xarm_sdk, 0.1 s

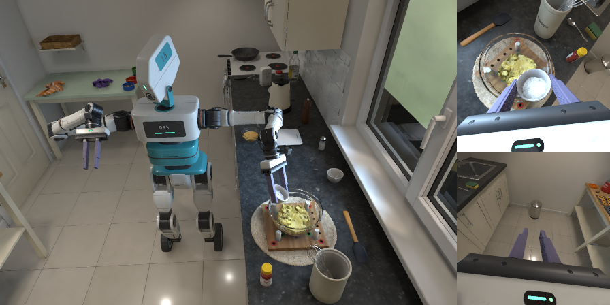R 438 -259 1217, 82 7 -57, 8 -100 0, 31. L 513 537 1092, 47 18 -86, 74 -61 28, 80. Base. Camera 1411 368 2019, -79 -3 -61, -1 100 -4
right.set_servo_cartesian([437.9, -258.6, 1217.2, -179.8, -54.9, 4.5])
right.set_gripper_position(208)
left.set_servo_cartesian([512.6, 536.9, 1092.5, 162.3, -24.9, 58.3])
left.set_gripper_position(533)
base.move(0.0, 0.0, 0.0)

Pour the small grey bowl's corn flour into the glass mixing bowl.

right.set_servo_cartesian([437.7, -258.8, 1217.1, -179.8, -54.9, 4.5])
right.set_gripper_position(212)
left.set_servo_cartesian([518.8, 544.2, 1090.8, 156.6, -13.0, 65.2])
left.set_gripper_position(465)
